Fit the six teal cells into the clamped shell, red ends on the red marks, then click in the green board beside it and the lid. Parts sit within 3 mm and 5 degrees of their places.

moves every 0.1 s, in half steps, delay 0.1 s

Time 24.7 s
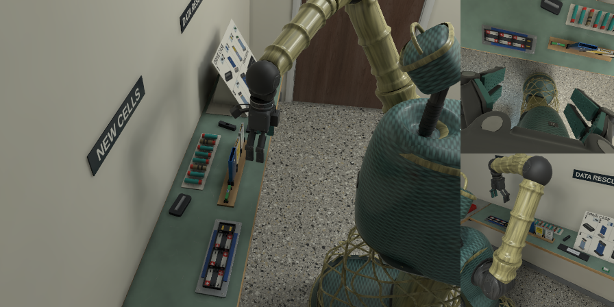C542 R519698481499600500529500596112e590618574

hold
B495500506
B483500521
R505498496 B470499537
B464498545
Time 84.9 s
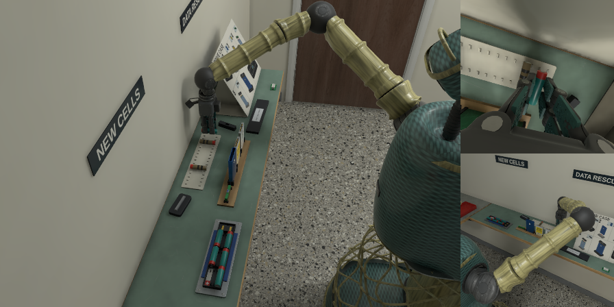C542 R473762586500600500516501599017e579667626

R501484401500474500500e479486468
R502494394498472501500e473490466
R504498393496470502500e473494464
R504500393497470503500e472496462
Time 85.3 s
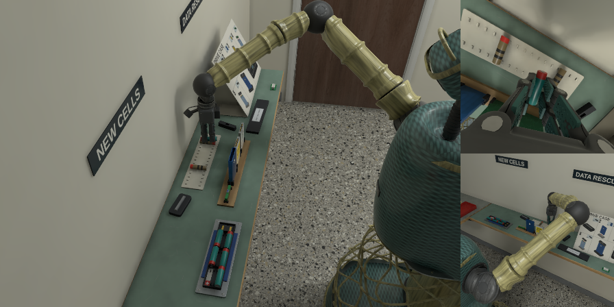C542 R473758565499600499496501600017e575664619

R504500393499472503500e471498461
R504500393498472501500e467498458
R504500393496470502500e467500456
R504498393496470502500e468500453
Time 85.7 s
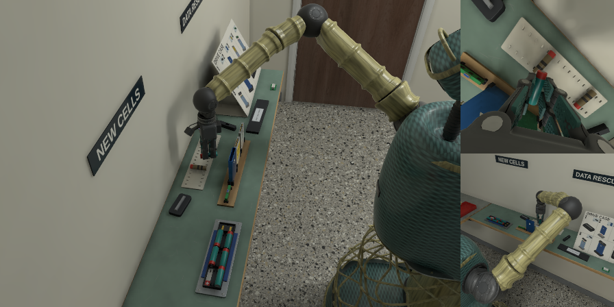C542 R474759541498600498473501596017e569663609

R504500395498472501500e467504451
R502500394499472503500e466504450
R502500394497470503500e467504447
R504498395496472502500e468506444
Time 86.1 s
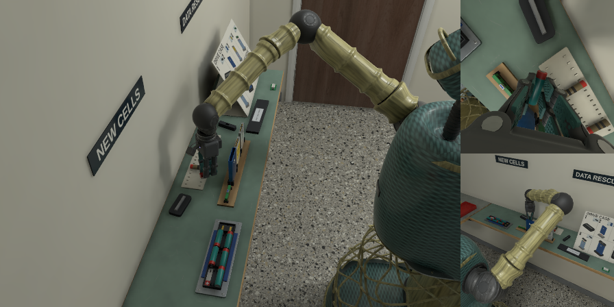C542 R475759517497600497452502588017e561663598

R504498395498472501500e467510443
R503500395499472503500e468510440
R502500394497472503500e469510437
R505500392496470502500e469514437
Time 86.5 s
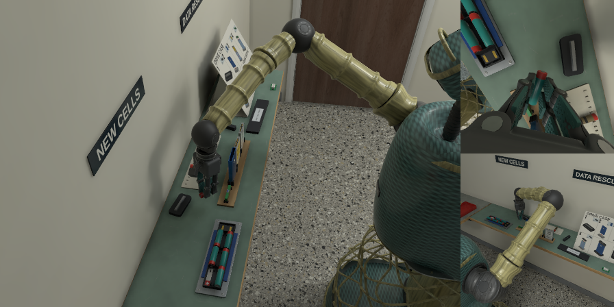C542 R476759494497600495434502575017e554665584

R504500395498470501500e470516435
R503500395499472503500e471518432
R502500394497472503500e475518430
R504498395497472503500e476520429
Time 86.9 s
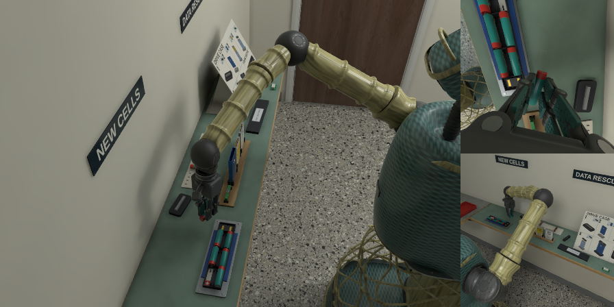C542 R477759467497600493417502556017e546669565

R504498395499472503500e477522427
R504500395498470501500
R504500393496470502500
R504500393497472503500e486526421
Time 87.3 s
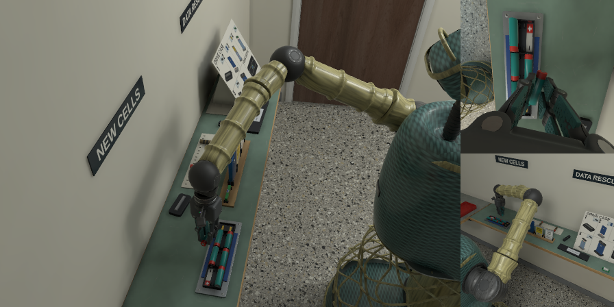C542 R478759447498600492408502539017e542673552

R503506402497474503500e485532425
R503518415499476503500e489534433
R501528440498484501500
R502532471498492501500
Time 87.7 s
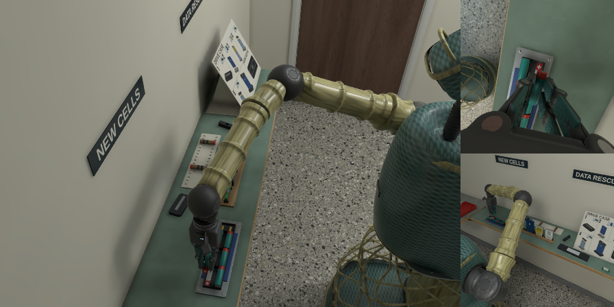C542 R479761426499600491402501520017e539680534

R501524493
hold
hold
hold
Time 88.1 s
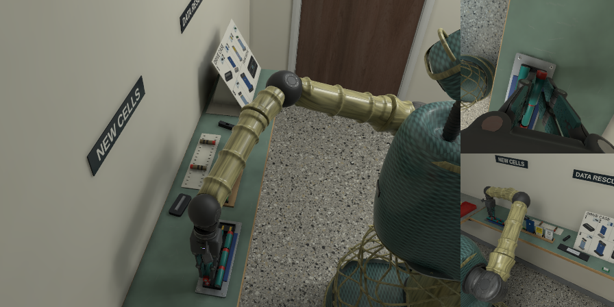C542 R479766424499600490402500518017e538683531

hold
R499500503
R499500503
R499500503
hold
